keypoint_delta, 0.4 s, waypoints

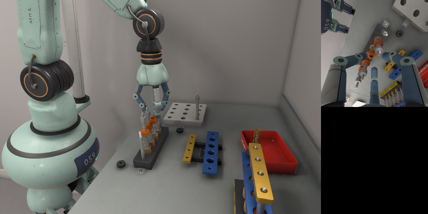R -39 271 581, -3 100 1, 96 3 -29, 42, tips 0 -29 146, 25 15 146, -25 14 146. Base. Camera 406, -3 41 91, 100 7 0

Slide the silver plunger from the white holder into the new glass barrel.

R550440540504500499496500501t500500500i500500500m500500500 B499500500
